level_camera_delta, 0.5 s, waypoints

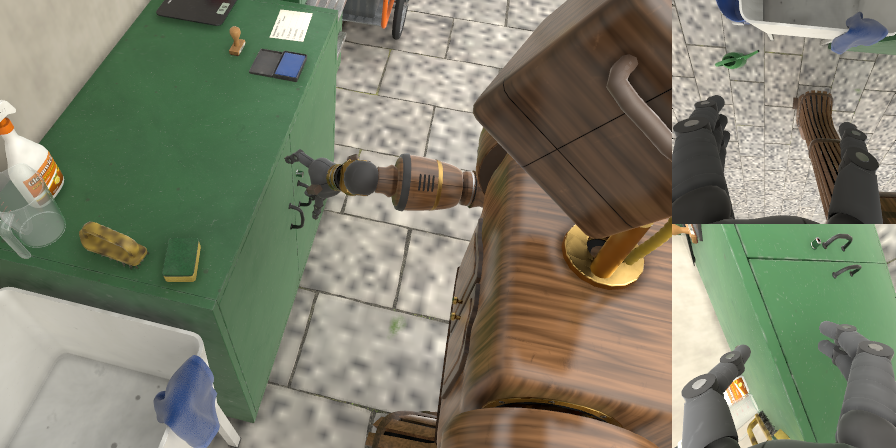R -64 993 835, -59 62 52, 46 79 -41, 79, tips 0 -49 145, 23 48 147, 0 48 146, -23 102 129. L -179 676 20, 0 100 0, 24 0 97, 126, tips 0 76 145, 23 -74 147, 0 -74 147, -23 -74 147. Camera 1910, 2 82 57, 100 -2 0

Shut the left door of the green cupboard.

done
